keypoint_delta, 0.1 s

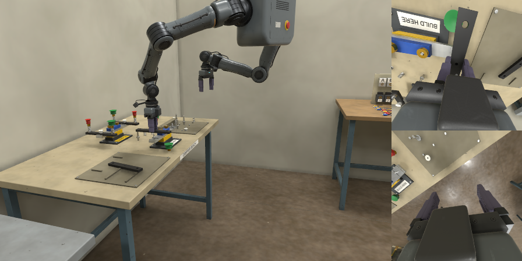R 63 275 1924, 0 100 0, 66 0 75, 94. L -241 424 1515, -1 100 0, -32 0 -95, 29. Base. Camera 544, -1 28 96, 100 3 0

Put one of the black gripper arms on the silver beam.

R500500500 L501503501504500511496500487 B500500500
